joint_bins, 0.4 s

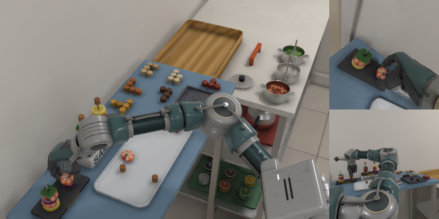R joints 111 21 -101 75 82 -66 49, 681 4 43, 1 0 -100, 99 16 1, 37, tips 14 19 125, 24 71 126, 6 72 126, -10 43 57, -22 41 52. Torso joints 457. Base. Camera 27 513 957, 42 -64 -65, -83 -55 0

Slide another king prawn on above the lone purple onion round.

138 123 138 114 138 113 116 117 128 126 128 128 131 128 128 130 128 128 128 129 128 128 129 128 128 128 128
